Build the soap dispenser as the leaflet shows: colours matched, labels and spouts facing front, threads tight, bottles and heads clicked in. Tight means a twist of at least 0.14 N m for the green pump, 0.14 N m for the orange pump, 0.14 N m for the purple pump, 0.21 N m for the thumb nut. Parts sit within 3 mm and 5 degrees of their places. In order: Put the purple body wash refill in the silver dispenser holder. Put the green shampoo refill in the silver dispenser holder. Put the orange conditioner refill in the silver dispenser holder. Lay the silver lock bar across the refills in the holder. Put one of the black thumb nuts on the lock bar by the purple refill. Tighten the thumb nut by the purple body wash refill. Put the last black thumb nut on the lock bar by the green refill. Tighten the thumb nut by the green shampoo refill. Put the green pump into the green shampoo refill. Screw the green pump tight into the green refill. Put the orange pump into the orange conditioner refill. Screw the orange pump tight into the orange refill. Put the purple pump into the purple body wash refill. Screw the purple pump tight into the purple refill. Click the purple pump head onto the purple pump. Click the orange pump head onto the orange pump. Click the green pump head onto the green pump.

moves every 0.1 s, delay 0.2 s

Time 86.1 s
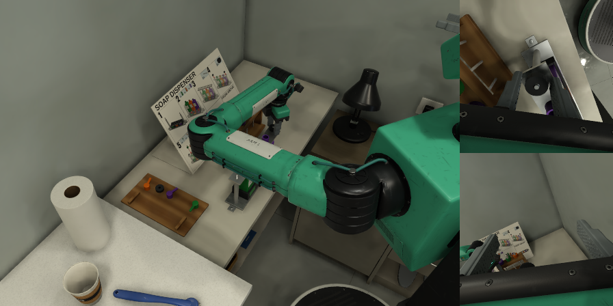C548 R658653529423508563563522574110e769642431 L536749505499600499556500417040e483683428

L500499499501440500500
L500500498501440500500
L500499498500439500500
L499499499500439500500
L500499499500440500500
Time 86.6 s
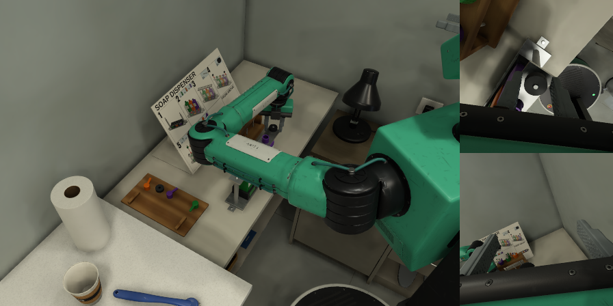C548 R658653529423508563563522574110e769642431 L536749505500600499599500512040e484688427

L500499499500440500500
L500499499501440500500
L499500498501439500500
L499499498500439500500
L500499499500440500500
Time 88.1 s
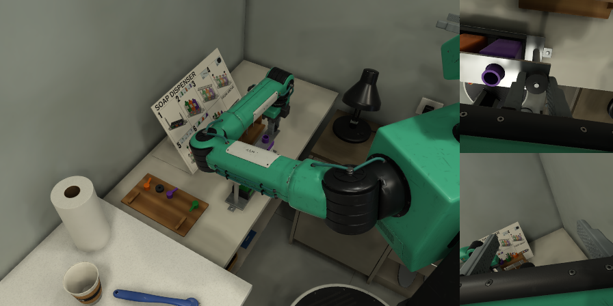C548 R658653529423507563563522574110e769642431 L536749504500600499571500570029e485691427

L499499500500561500500
L499499500500561500500
L500499500500561500500
L500499500501561500500
L500499500501561500500
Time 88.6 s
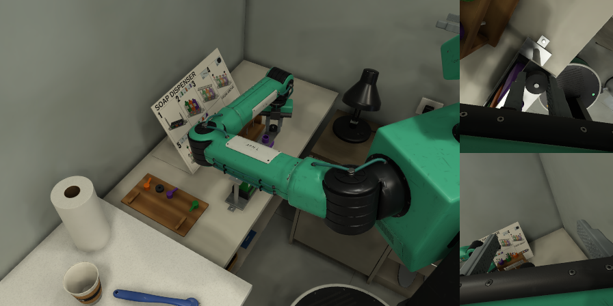C548 R658653529423508563563522574110e769642431 L536749504500600499595500469029e484686428

L501499500500562500500
L501499500500562500500
L501499500500561500500e500490503
L501499499500561500500
L501499499500561500500
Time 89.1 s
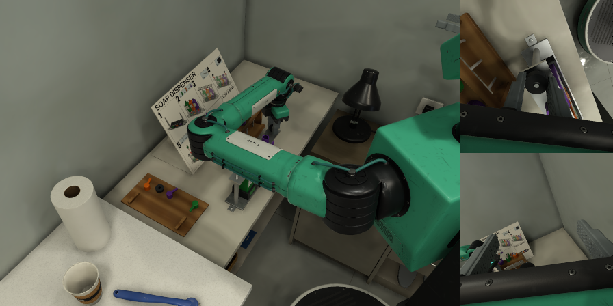C548 R658653529423508563563522574110e769642431 L535749505499600499516499401029e483682429

L501499499500561500500
L501499498500561500500
L501499498500562500500
L501499498500561500500
L501499498500561500500
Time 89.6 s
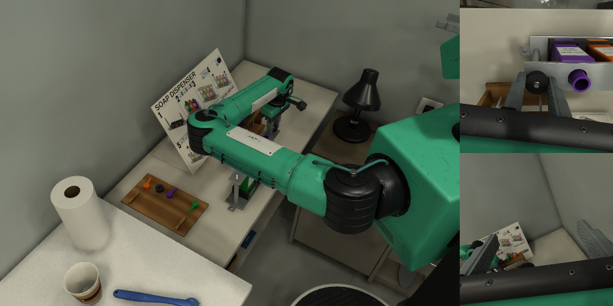C548 R658653529423508563563522574110e769642431 L536749505500600500420499440029e483678429

L500499498500561500500
L500499498500557500500
L500499498500537501500
hold
L499499498500502500500
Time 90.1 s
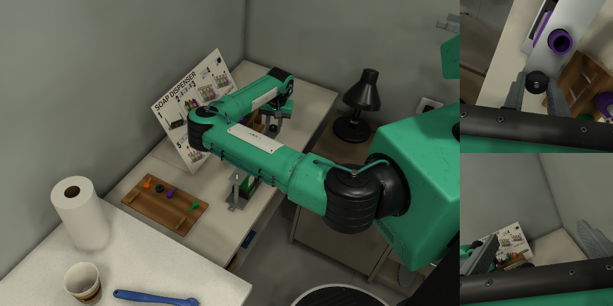C548 R658653529423508563563522574110e769642431 L536749505500600500408500539029e483676430

hold
hold
L499499498500476500511
L499499498500452500500
L500499498500440500500
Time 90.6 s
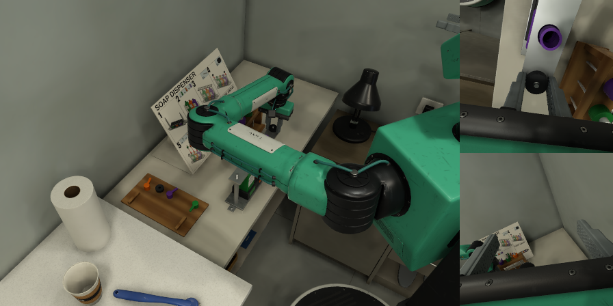C548 R658653529423508563563522574110e769642431 L536749505500600500406500533039e483676430

L500499498500439500500
L500500499500439500500e501503500
L499500499500439500500
L499499499501439500500
L500499498501440500500
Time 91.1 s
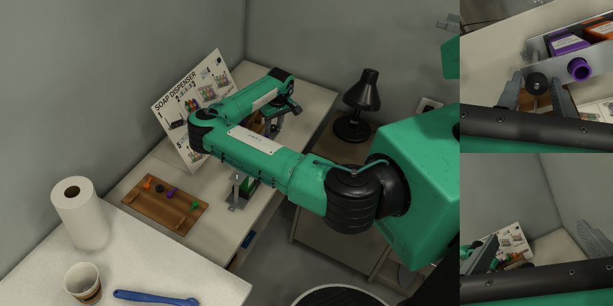C548 R658653529423508563563522574110e769642431 L536749505499600499427499431040e483678430

L500499498501440500500
L500499499500440500500
L499499499500440499500
L499499499501439499500
L499500498501439500500
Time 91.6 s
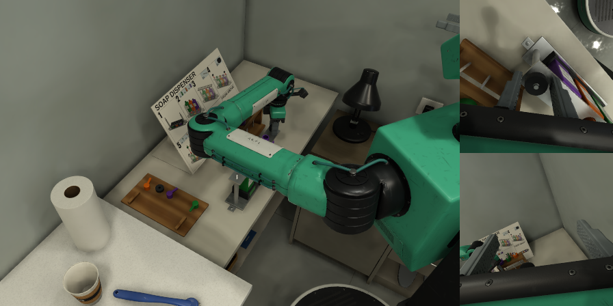C548 R658653529423508563563522574110e769642431 L536749505500600499527499404040e483682429

L500499498500439500500
L500499499500440500500
L500499499500440500500
L500500498500440500500
L499499499501440500500
